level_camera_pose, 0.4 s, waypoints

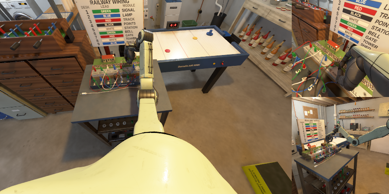R -137 515 690, -29 95 -15, -44 1 90, 0, tips 22 43 128, 25 68 131, 8 54 76, -14 52 68. Base. Camera 668, 0 81 58, 100 0 0
R466629423471595485456501590000t500500500i500500500m500500500r500500500 B500500500

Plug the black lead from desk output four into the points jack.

R463636432458588478454500589000t505520489i503480487m500499501
